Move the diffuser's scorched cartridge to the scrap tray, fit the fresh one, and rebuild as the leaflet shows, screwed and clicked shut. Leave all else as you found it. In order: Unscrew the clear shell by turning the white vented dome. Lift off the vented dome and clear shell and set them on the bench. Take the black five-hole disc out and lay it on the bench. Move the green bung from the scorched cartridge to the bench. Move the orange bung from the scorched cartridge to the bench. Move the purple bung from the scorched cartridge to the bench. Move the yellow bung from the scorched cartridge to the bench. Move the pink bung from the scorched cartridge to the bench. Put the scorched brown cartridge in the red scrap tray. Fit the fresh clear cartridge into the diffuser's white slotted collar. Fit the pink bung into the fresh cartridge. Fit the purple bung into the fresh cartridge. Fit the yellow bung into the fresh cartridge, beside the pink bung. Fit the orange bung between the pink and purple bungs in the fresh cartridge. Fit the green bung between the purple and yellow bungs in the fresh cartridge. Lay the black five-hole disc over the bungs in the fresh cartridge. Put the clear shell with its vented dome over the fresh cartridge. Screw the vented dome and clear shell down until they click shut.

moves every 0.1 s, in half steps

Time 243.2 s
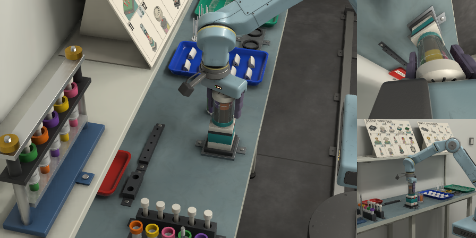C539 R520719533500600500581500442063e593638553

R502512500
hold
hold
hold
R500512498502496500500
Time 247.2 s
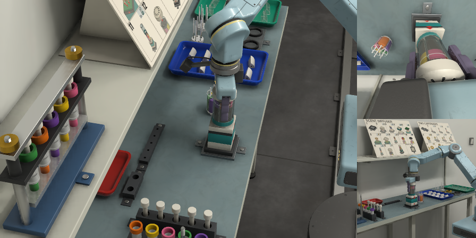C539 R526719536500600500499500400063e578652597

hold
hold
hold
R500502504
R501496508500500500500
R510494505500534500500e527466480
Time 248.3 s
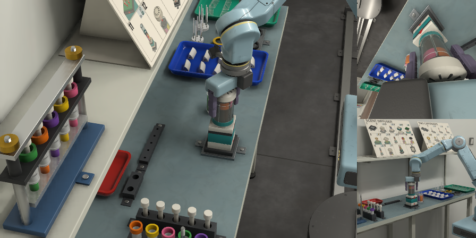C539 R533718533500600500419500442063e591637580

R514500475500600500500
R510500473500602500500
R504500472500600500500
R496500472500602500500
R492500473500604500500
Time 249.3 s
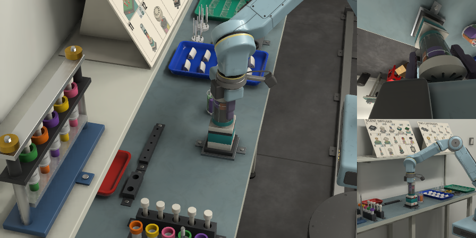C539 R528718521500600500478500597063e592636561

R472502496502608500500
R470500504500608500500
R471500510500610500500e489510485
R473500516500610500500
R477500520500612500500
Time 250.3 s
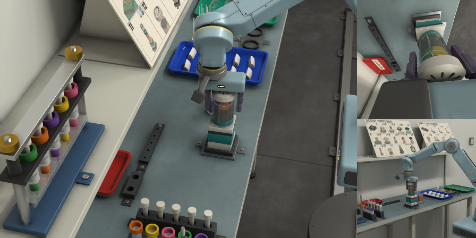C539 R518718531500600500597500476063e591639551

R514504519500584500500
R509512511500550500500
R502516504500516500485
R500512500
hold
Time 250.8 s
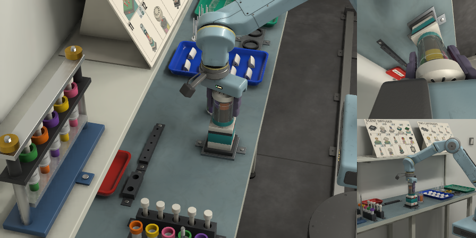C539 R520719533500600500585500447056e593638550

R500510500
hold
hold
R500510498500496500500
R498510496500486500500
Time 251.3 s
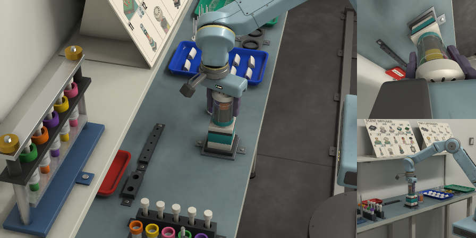C539 R520719532500600500586500448056e593638550

R496510494500470500500
R495510486500442500500
R494510480500416502500
R498510474500398502500
R502510472500390500500
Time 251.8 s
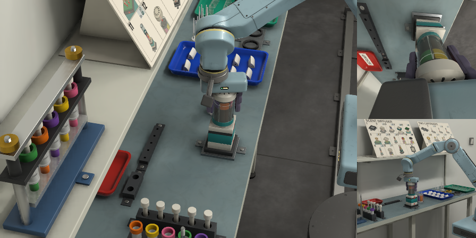C539 R519719528500600500599500513056e591639552

R506510471500386500490
R512510475500388502500
R518510478500386502500
R521510482500386500500
R525510486500386500500e498496528
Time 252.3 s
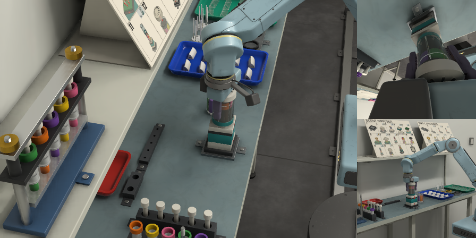C539 R523719522500600501538499592056e590639556

R527510490498386500500
R528510498498388500500
R528510502498386500500
R527510508498386500500
R523510512500392498500
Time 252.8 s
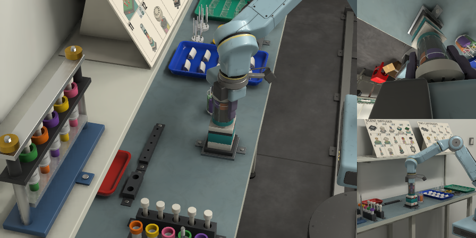C539 R530719523499600501449499586056e592636564

R519510517500394498500
R516508521498392498500
R512508523498390498500
R508510525500390500500
R502510526500392500500
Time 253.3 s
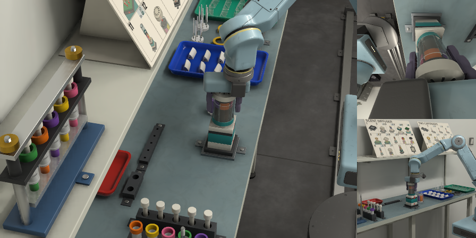C539 R533719529499600500400499504056e593635573

R496508524500396498500
R492508523500396498500
R488508521500396498500
R483508517500396500500e471524542
R481510516500396498500e459540559
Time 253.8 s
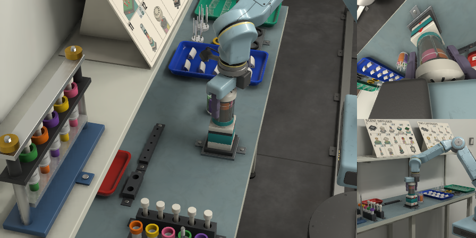C539 R530719535499600500446500416056e589638583

R481510512500402498500e447554570
R483508507500420500500e452550556
R486508503500440500500e468534531
R490508501500458500500
R494508500500472500500
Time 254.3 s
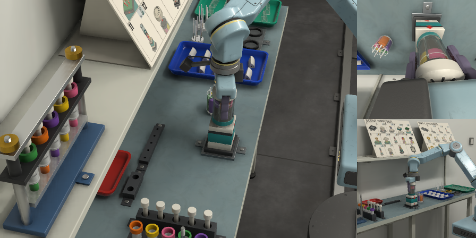C539 R526719536500600500501500400056e580648594

R496508500500484500500
hold
hold
R500508500500498500510
R500508500500498500507
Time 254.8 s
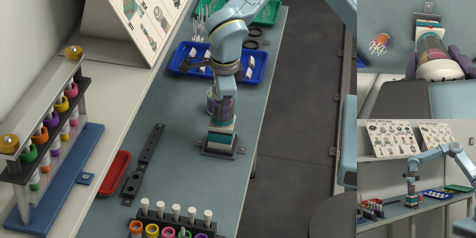C539 R526719536500600500505500400063e580648594

hold
hold
hold
R500504504
R500496506
R508490505502528500500e523474482
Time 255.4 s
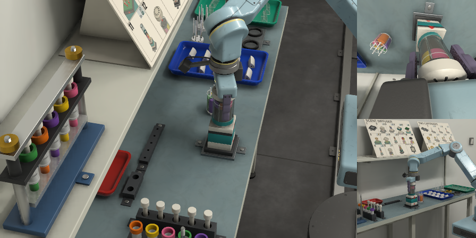C539 R526719536500600500503500400063e580648594

R520488500502572500500e552444446
R527488492500600500500e559440435
R525488488500604500500e546460450
R521492484500604500500
R518492478500602500500
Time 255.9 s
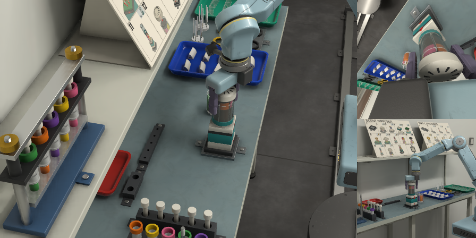C539 R532716534500600500422500437063e592637581

R514492475500604500500
R510492475500602500500
R506492471500604500500
R500492472500602500500
R494492472500602500500
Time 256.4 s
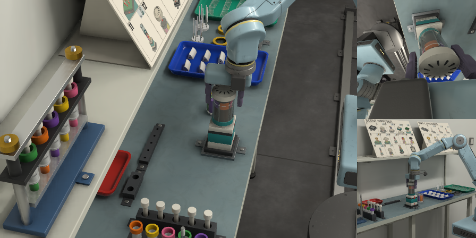C539 R534714527500600500404500528063e596634572

R488492473500606498500
R484492475500606498500
R478492480500606500500
R475492484500606500500
R471492490500608500500
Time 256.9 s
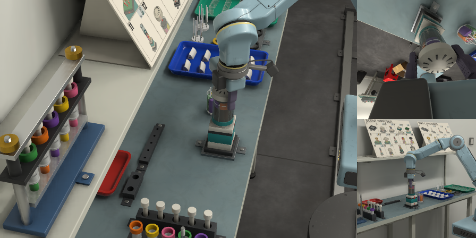C539 R528711521500600500472500596063e594635563

R470492496500610500500e484510479
R470492502500612500500
R469492508500614498500
R473492514500614498500
R477492520500612500500
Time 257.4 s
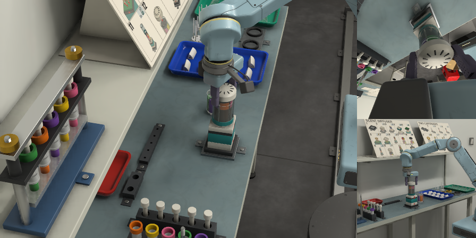C539 R521709523500600500570500572063e592637557

R482492525500614500500
R486492527500612500500
R492490531500612500500
R499490532500612500500
R506494528500604500500
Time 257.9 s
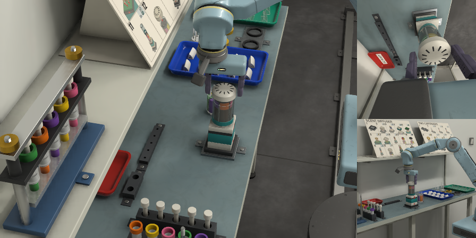C539 R518706531500600500597500475063e593637554

R514500519500586500485
R511502511500558500500
R504502506500526500500
hold
hold
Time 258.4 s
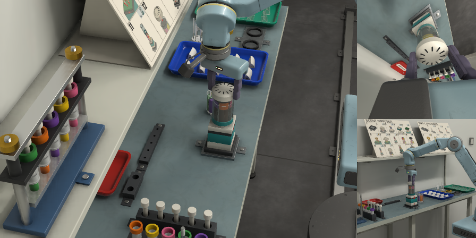C539 R520706533500600500582500443056e596635553

R498504494500476500500
R495508488500444500500
R492510481500416500500
R496510474500398500500
R500510472500390500500
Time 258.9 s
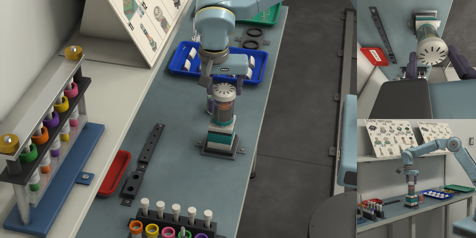C539 R519706528500600500600500505056e594637554

R506510471500390500500
R510510473500388500500
R516510477500390500500e495500518
R521510480500390500500
R523510484498390500500
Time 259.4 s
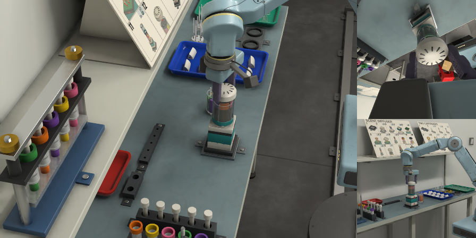C539 R523706523500600501548500588056e593637558

R525510490500390500500
R528510494500388500500
R528510500498390500500
R527510506498388498500
R525510510500392498500
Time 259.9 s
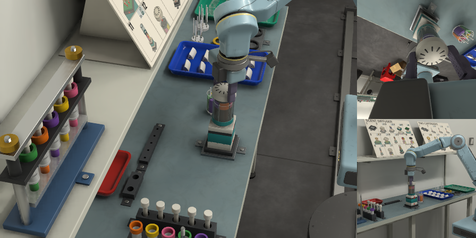C539 R530706523499600501450499587056e596634563

R521510514500394498500
R520508519498392498500
R514508523500394498500
R510508525500394498500
R504508526500398498500
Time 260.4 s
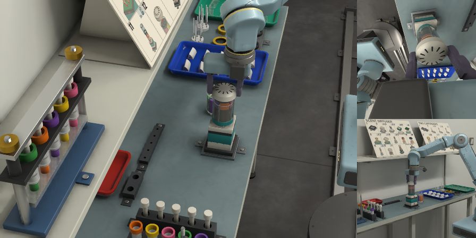C539 R533706527499600500401499517056e598632571

R500508524500402498500
R498508522500410500500e489508533
R495508518500424500500
R495508512500450498500
R496508506502472498500
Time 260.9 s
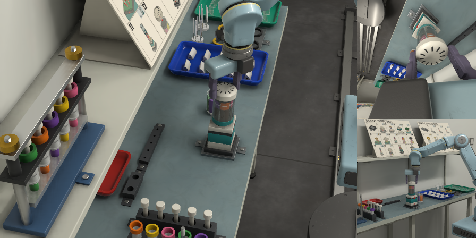C539 R532707533499600500416499445056e596633578

R498508502502486498500
hold
hold
hold
hold
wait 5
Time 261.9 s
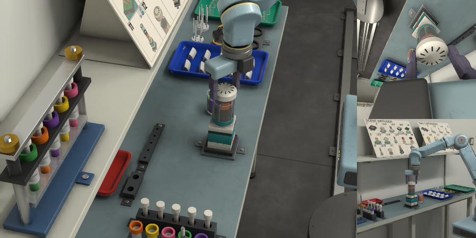C539 R532707533499600500418500442056e596634578

hold
R500494502
R500476502
R502446500
R502422498
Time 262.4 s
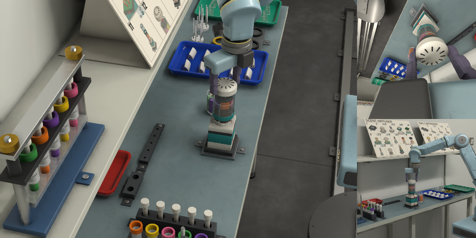C539 R532703533500600500418500442056e598633578

R500410500
R498412494500502500500
R489434463500510500500
R482466425500520500500
R476506402500526498500
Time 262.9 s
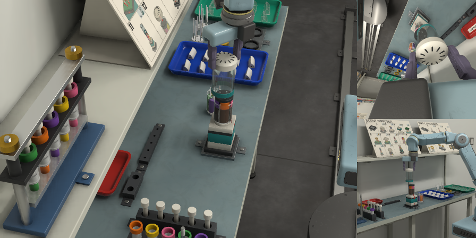C539 R530682525500600500414500449056e597633572

R476536396500530500500
R474560400500532500500
R479574409500532500500
R479582415500532500500
R479586415500530502500
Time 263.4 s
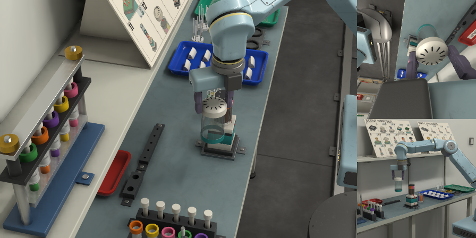C539 R524697499501600500403501476056e582645555

R479588415500530502500
R479586417500530500500
R478584420498530500500e459568439
R480580425498528502500
R486566447500520502500
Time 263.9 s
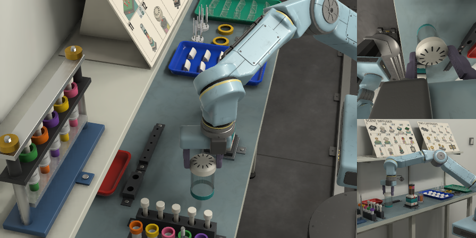C539 R518720478500600500400500503056e572662538

R492550469500512500500
R495538490
R500530498
R500516500
hold
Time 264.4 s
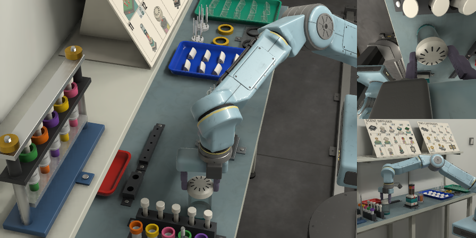C539 R517729473500600500400500508056e570667535

hold
R500504500500500500510
hold
hold
hold
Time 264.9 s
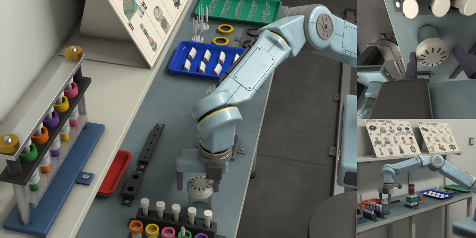C539 R517730473500600500400500509066e569667535

R502498500
R506492500
R506478500
R504460500
R502444506500514500500
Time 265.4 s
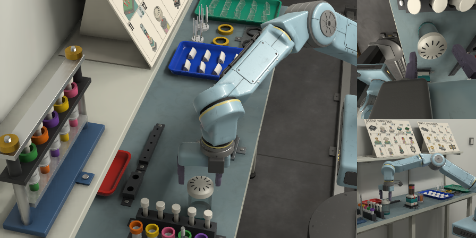C539 R518723473500600500400500510066e571665535

R505434518500540500500
R509434539500564500500
R515442565500582500500
R515450583500592500490
R513454591500594500500e537440561
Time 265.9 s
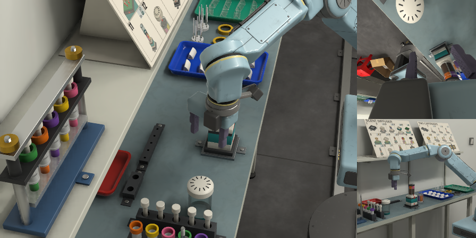C539 R521709486500600500424500565064e579651543

R512458595500594498500e539444559
R510464600500594498500e544448551
R508474604502594500500e546452549
R508490604502590498500
R505506590500576498500
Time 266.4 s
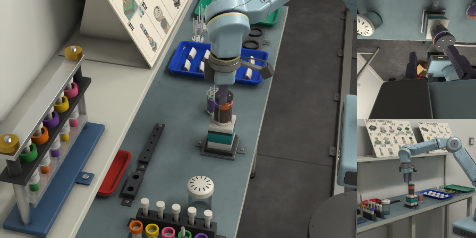C539 R524701516500600500508500600056e591638558

R503522562500550500500
R503526532500526500500
R501516514
hold
R500500500502500500500
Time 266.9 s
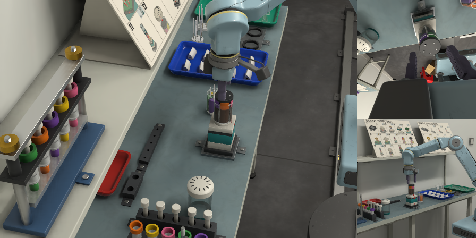C539 R524705522500600500526500597056e593636561

hold
hold
R500510500
R502520502
R502520506
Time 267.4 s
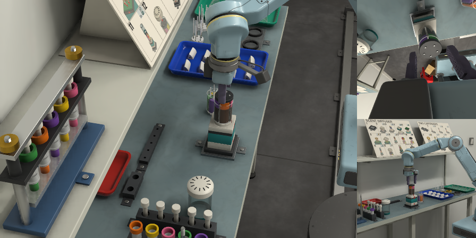C539 R525707522500600500526500597056e593636561

R503514510
hold
R500502504
hold
R500500500500500500482
hold
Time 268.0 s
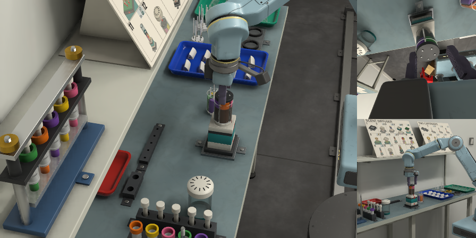C539 R525709524500600500526500597056e593636562

hold
hold
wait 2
R500500500500500500490
hold
hold
